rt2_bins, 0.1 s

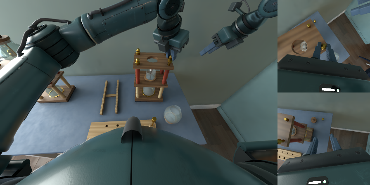R 518 -347 323, 47 18 -86, 35 -94 0, 40. L 480 -165 328, 33 -38 -87, -76 -65 0, 18. Base. Head -3 50. Camera 106 -4 534, 64 -3 -77, -5 -100 0

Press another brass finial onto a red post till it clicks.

0 128 128 128 128 128 128 162 128 128 126 128 128 128 236 128 128 128 128 128
